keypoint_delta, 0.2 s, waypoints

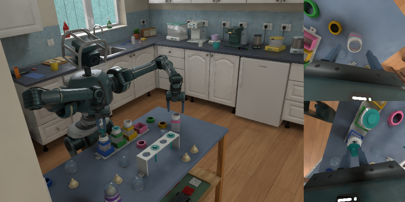R -314 699 1182, 0 100 -1, 100 0 4, 22. L 107 723 1390, -1 100 0, 96 1 -29, 78. Base. Camera 867, -2 42 91, 100 6 0

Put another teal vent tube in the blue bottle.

R500520500504501499495501499 L500522500 B500500500
